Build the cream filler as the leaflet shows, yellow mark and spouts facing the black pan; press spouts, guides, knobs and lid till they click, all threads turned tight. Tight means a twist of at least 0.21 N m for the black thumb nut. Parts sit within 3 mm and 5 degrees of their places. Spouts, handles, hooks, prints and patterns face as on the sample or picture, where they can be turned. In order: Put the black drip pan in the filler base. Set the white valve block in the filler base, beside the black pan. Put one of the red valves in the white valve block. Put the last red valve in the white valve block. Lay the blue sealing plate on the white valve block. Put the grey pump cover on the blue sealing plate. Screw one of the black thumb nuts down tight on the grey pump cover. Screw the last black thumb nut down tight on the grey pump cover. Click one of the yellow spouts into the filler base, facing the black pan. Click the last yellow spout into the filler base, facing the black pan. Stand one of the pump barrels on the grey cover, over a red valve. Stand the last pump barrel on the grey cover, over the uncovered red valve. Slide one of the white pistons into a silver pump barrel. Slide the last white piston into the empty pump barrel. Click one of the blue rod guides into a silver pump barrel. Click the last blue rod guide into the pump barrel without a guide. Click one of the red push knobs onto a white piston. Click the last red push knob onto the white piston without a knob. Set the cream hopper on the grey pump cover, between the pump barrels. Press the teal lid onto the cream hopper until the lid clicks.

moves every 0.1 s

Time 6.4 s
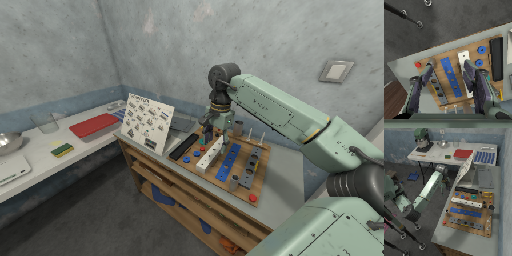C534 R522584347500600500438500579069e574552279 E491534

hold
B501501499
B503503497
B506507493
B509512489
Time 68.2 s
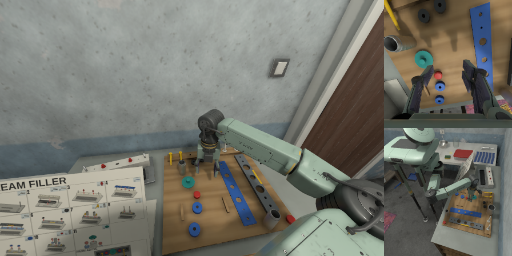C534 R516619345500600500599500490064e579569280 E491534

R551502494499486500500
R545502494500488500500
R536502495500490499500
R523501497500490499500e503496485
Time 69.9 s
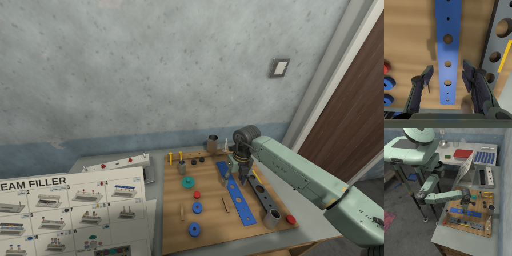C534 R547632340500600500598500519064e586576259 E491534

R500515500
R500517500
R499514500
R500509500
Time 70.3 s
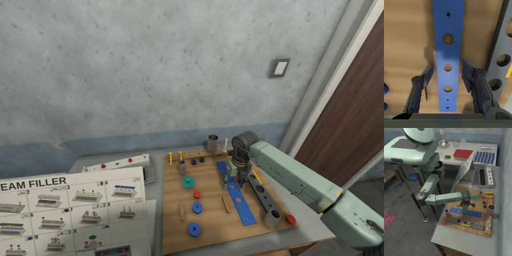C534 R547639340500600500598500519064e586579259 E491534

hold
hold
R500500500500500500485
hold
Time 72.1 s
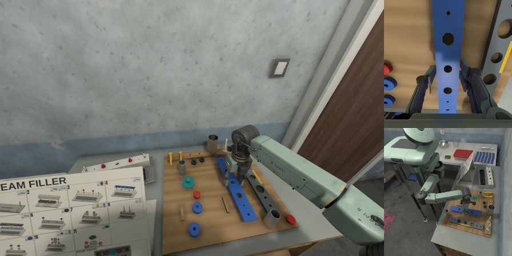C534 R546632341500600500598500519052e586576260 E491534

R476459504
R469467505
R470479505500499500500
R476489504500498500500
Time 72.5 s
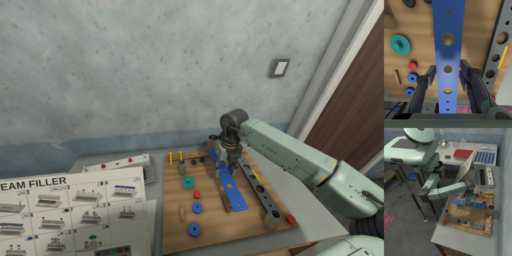C534 R534617342501600500598499519052e583567267 E491534

R482495504500493501500
R486498503500487501500
R490499502500486500500
R489499502500486500500e497505511
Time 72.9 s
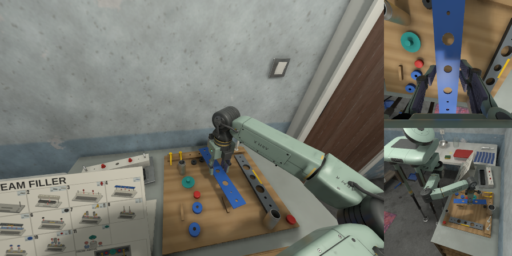C534 R527616344501600500593500536052e581567272 E491534

R483499503500488500500
R476499504500489500500
R464497506500486500500
R452497508500483501500
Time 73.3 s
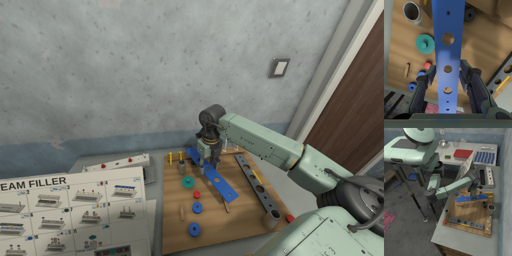C534 R514615346500600500584500555052e578567281 E491534

R447497509500482500500
R446497510500482500500
R447496510500482500500
R446497509500481501500
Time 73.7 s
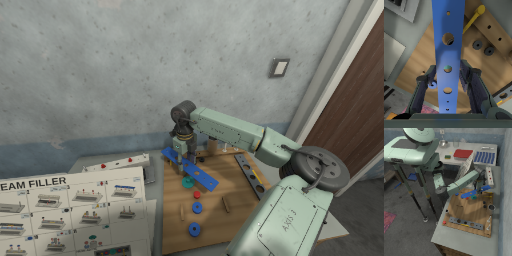C534 R491614351501600500565500576052e567565299 E491534

R447497509500481501500
R448497509501482501500
R448497509501483500500
R448497509500483500500
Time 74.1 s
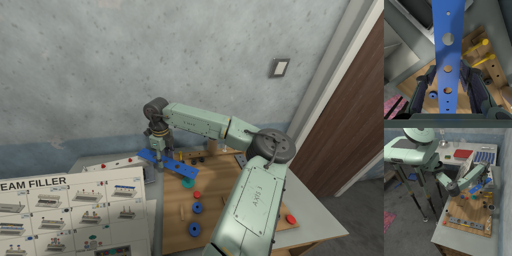C534 R470613354501600500545500589052e550563315 E491534

R448496509500482501500
R447496509501481501500
R448497509501482500500
R446497510500482500500
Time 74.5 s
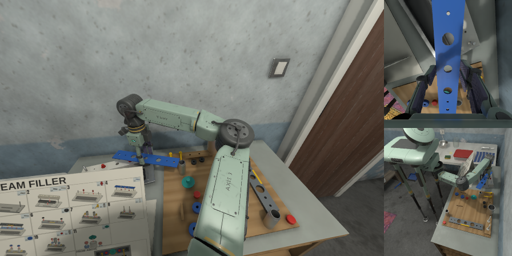C534 R444611359501600500515500599052e530562326 E491534

R448497510500482501500
R447497509501481501500
R448497509501482501500
R451497509501483501500
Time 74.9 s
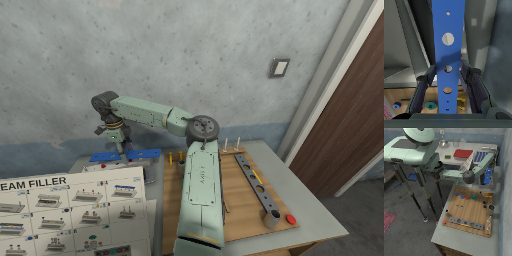C534 R421610363500600499487501599052e508563332 E491534

R461497507501485501500
R472498505501488500500
R483499504501491500500
R488502503500493501500
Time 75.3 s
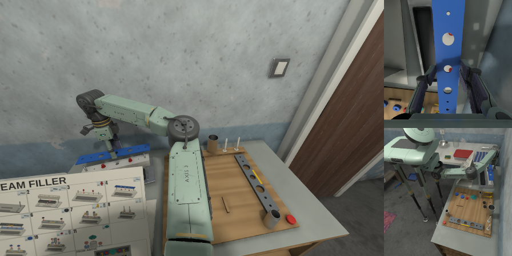C534 R410609365501600500471500596052e493563333 E491534

R488510503500497501500
R486517503
R490517502
R496513501
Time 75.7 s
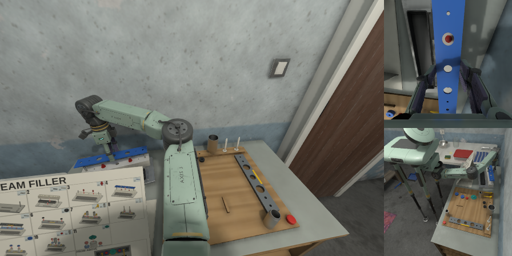C534 R405615366500600500469500595052e489566333 E491534

R500507500
hold
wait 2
R500500500
R500502500
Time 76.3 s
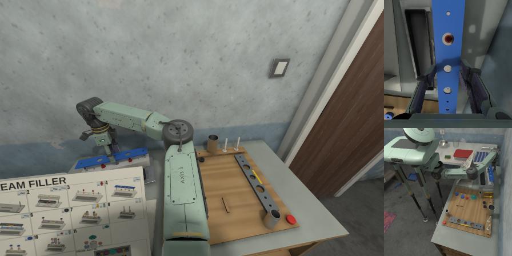C534 R405617366500600500469500595052e489567334 E491534

R500504500
R500505500
R500506500
R500506500
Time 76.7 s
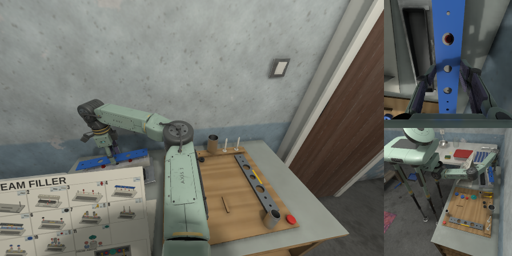C534 R405619366500600500469500595052e489568334 E491534

R500505500
R500505500
R500505500
R500505500
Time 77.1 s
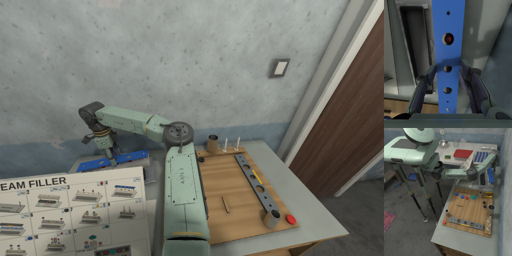C534 R405621366500600500469500595052e489569334 E491534

R500505500
R500506500
R500506500
R500505500
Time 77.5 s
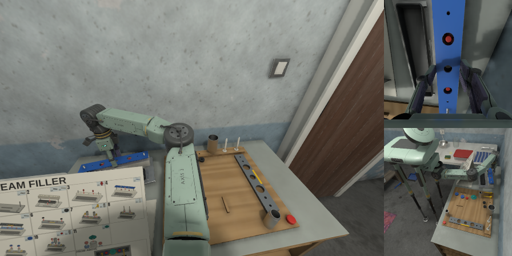C534 R405624366500600500469500595052e489570334 E491534

R500505500
R500505500
R500505500
R500505500
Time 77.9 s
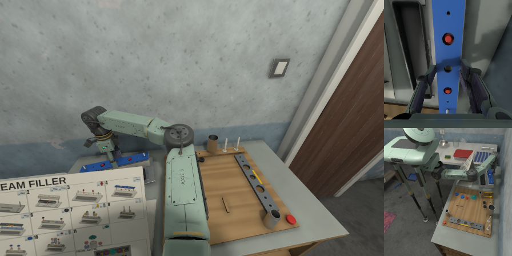C534 R405626366500600500469500595052e490571334 E491534

R500505500
R500506500
R500505500
hold
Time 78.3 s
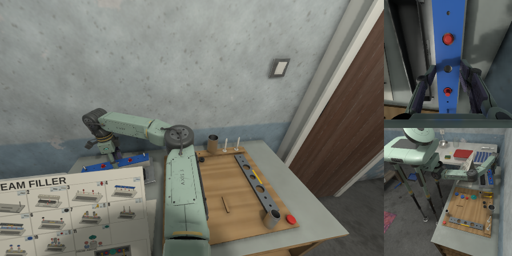C534 R405628366500600500469500595052e490573335 E491534

hold
R500500500500499500508
hold
R500500500500500500500
hold
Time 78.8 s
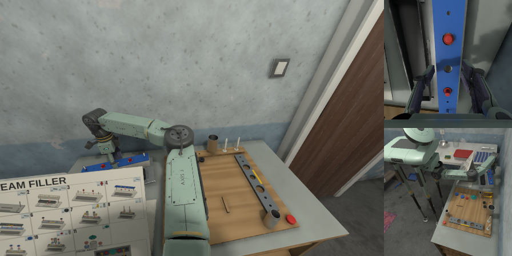C534 R405628366500600500468500595060e490573335 E491534

hold
hold
R500492500e499500500
R502482500
R511471499
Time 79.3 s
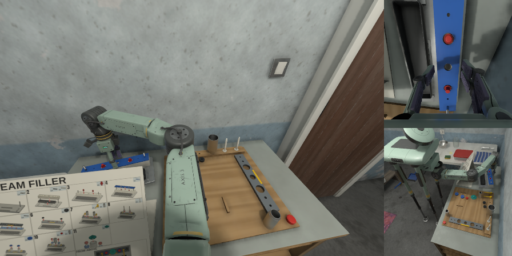C534 R405625366500600500468500595060e490572334 E491534

R520466498500500500505
R524475498500501500500
R523488498500502500500
R517497499499506500500
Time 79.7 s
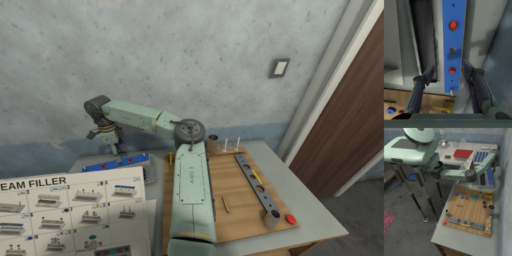C534 R415614365500600501470499595060e499566334 E491534

R511499499499510500500
R516500499500512499500
R527501498500512499500
R541501497500513500500
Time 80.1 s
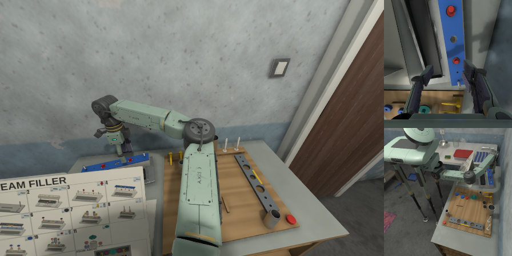C534 R423614364500600500486500599065e507566333 E491534

R551501496500515500500
R554501495499516500500
R555501495499516500500
R554501496499516500500
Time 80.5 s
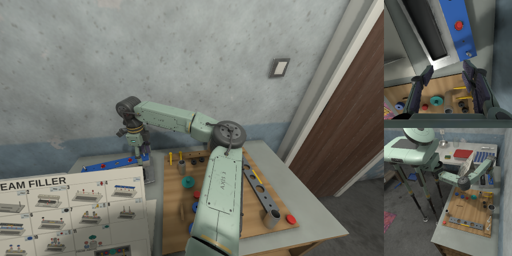C534 R446615362499600501509499600065e529565328 E491534

R556501496499517499500
R554501496499516499500e543503477
R555502496500516500500
R555502496500516500500
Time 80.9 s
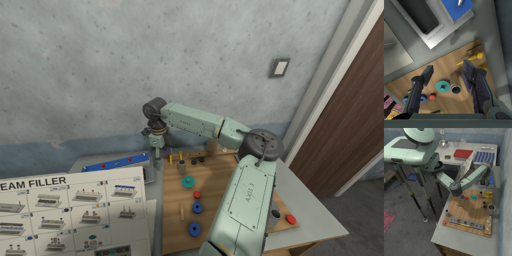C534 R467615361500600500531500595065e549566317 E491534

R554501495499516499500
R555501495499517499500
R554501496500516500500
R554501496500516500500
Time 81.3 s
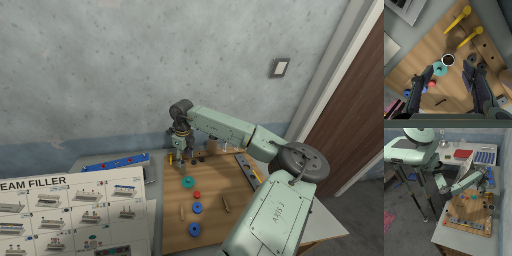C534 R494616358499600501556500583065e564567302 E491534

R556501496499516499500
R554501496499516499500
R555501496500516499500
R556501495500516500500e519506467
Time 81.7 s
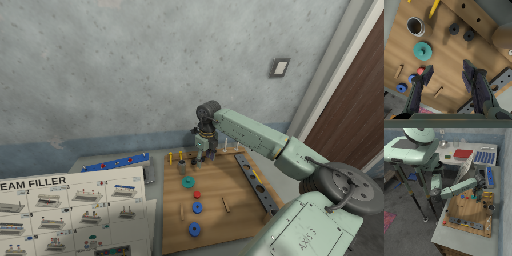C534 R515616356500600500573500569065e575567287 E491534

R555501495500516500500
R554502496500516499500
R554502496500516499500
R554501496500516500500
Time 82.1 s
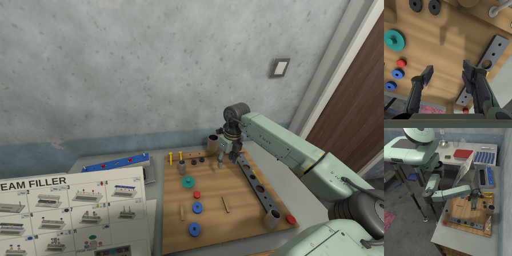C534 R542617354500600500589500546065e581569273 E491534

R552501496500516500500
R545501496500514499500
R537501497500511499500
R524500498500511499500
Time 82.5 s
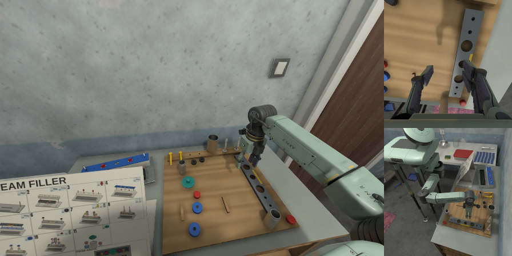C534 R563617352500600500597500526065e584570265 E491534

R512501499500510499500
R514504499500507500500
R520508499500504500500
R520518498
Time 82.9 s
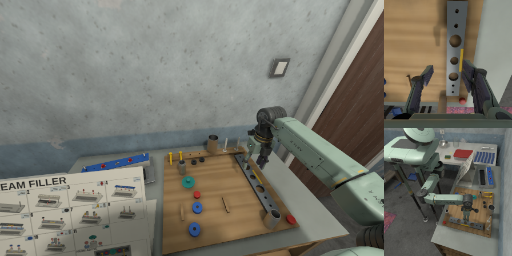C534 R570619351500600500599500515065e584571263 E491534

R515526499
R508523500
R502515500
R500507499
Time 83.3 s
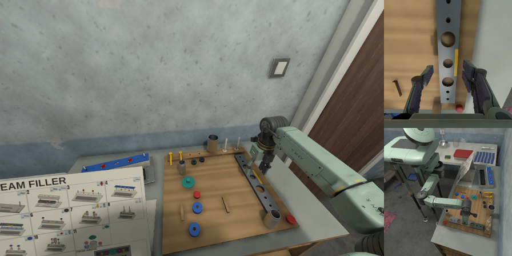C534 R574628351500600500599500515065e585575262 E491534

hold
hold
hold
R499506501
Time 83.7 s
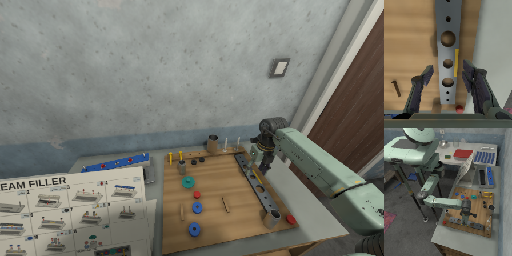C534 R574629351500600500599500515065e585575261 E491534

R500512500
R500518500
R500520500
R500516500
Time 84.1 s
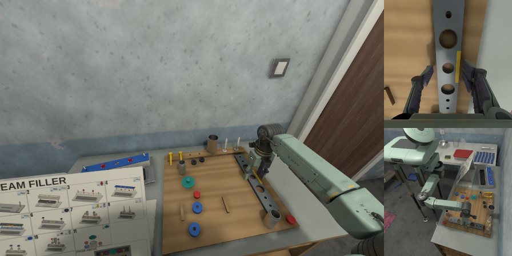C534 R574637351500600500599500515065e586579261 E491534

R500510500
R500504500
hold
hold
R500500500500500500479
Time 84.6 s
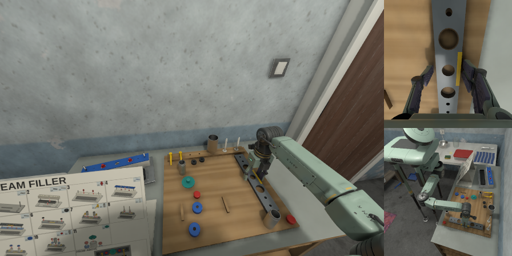C534 R574639351500600500599500515065e586580261 E491534

hold
hold
hold
hold
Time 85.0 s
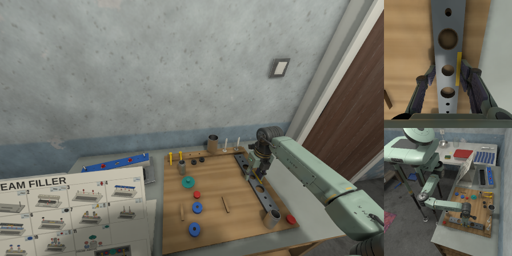C534 R574639351500600500599500515052e586580261 E491534

hold
hold
hold
hold
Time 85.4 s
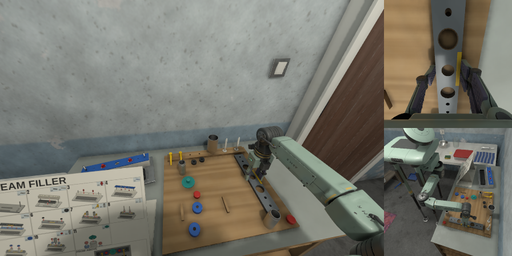C534 R574639351500600500599500515052e586580261 E491534

hold
R500492500
R499481500500500500490
R497465501e498485504
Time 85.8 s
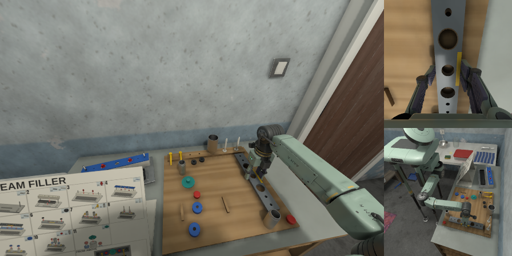C534 R574635351500600500599500515051e585578261 E491534

R492453502e497480506
R484448504
R476451506
R471463507e492475514
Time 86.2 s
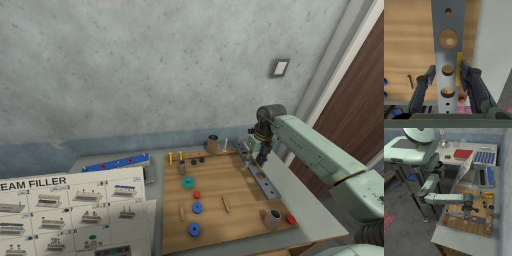C534 R567614353500600500599500515051e584568265 E491534

R469472507e490470512
R472481506500503500500e491475511
R475487505500508500500e493485510
R472491507500512501500e493490513
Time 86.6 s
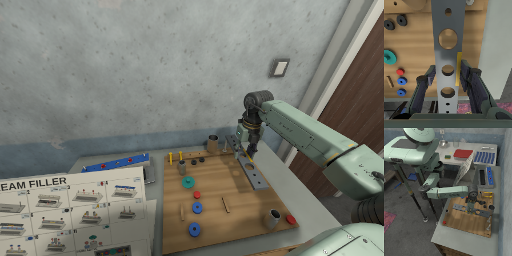C534 R555605356501600500600499509051e580559270 E491534

R467493508500515501500
R466495508500515500500
R466497508500513500500e491496519
R459497509500512500500e490499523
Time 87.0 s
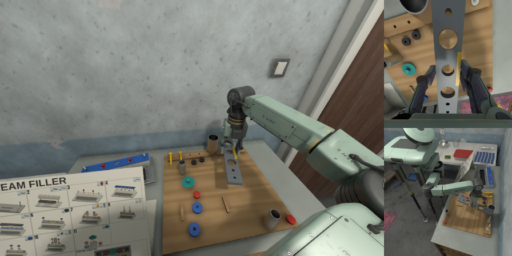C534 R540603359500600500599500487051e576555277 E491534

R452498510500512500500
R448498510500512500500
R447498509500513501500
R446497509501513501500
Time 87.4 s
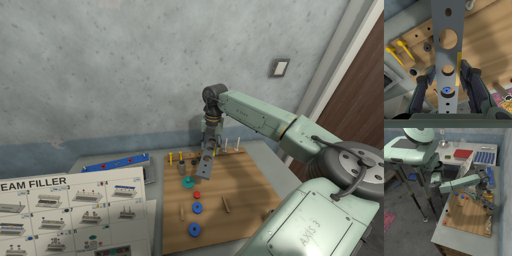C534 R521603363500600499596499471051e568552290 E491534

R446498508500512500500
R445498507500513500500e474497531
R445498506500513500500e473500530
R445498505501513501500e472505531
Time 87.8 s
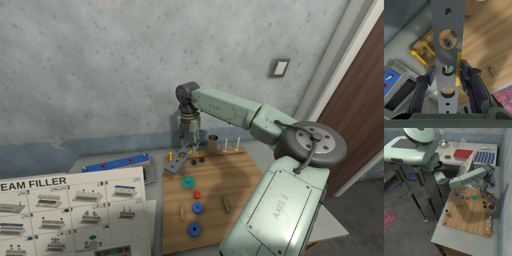C534 R497602366501600499588499453051e557550303 E491534

R445497504501513501500e470508531
R445498503500513500500e467503528
R446498502500513500500
R446498500501513500500
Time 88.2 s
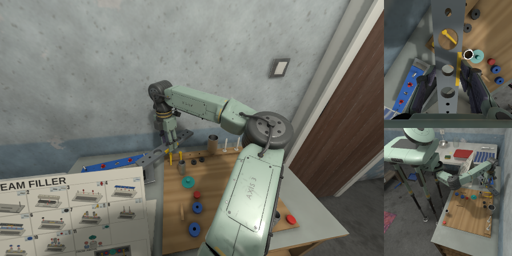C534 R473602368500600499577499436051e542550316 E491534

R446498500501512501500
R444497499500512501500e459503521
R446498498500513500500e458510521
R445498498500513500500e455506517
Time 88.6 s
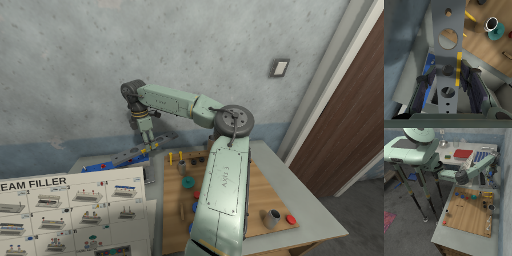C534 R446601368500600500561500420051e524551325 E491534

R446498497500513500500
R449498497501512501500
R455498497501510501500
R466498497501509501500
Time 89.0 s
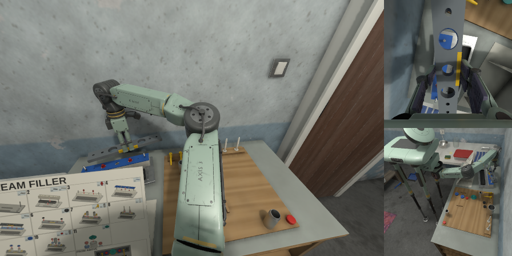C534 R423601367500600500545499411051e504550329 E491534

R477499498500508500500
R484499499500509500500
R486501499500508501500
R479509499501505501500
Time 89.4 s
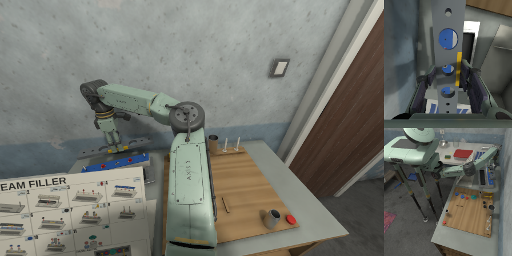C534 R415601367500600500533500406051e496550329 E491534

R472517498
R476526498500500500500
R487530499
R496523500
